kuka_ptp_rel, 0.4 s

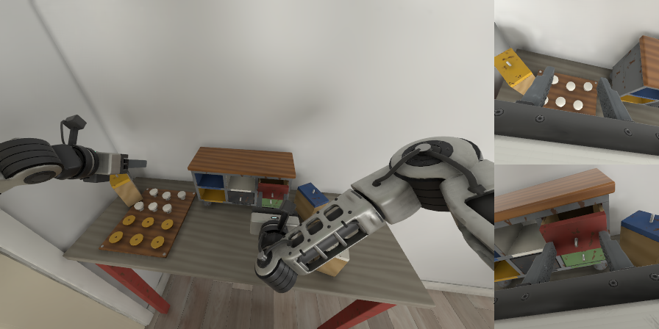R joints 88 3 -133 112 3 -102 -47, 462 -9 149, 98 5 -20, 5 -100 0, 63. L joints 89 99 -97 127 49 -43 -130, 449 404 239, 79 3 -62, 4 -100 0, 62. Torso joints 487. Base. Camera 125 14 533, 78 12 -62, 16 -99 0

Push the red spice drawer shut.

R: PTP_REL {A1 0.68, A2 0.96, A3 0.76, A4 -3.10, A5 -0.03, A6 4.23, A7 -1.03}
L: PTP_REL {A1 0.16, A2 0.01, A3 0.28, A4 0.01, A5 0.51, A6 -0.27, A7 -0.36}
SET_torso({t1 -2.0})
